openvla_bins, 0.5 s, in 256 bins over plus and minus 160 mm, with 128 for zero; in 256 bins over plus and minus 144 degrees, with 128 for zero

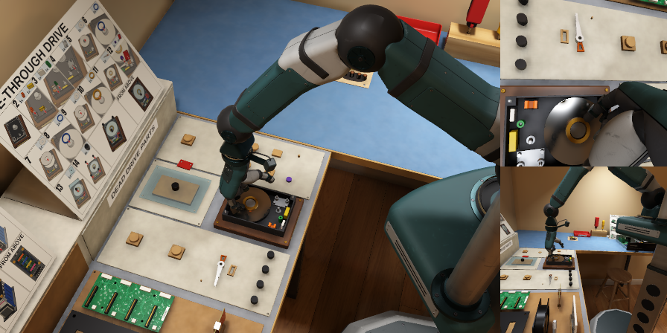R 11 59 1317, 54 27 80, -70 67 24, 52, tips 15 1 124, 15 94 125, 6 43 74. Base. Camera 1145, 0 -62 -79

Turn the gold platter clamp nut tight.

127 137 121 128 161 171 131 128 128 128 128 127 128 128 128 128 128 128 128
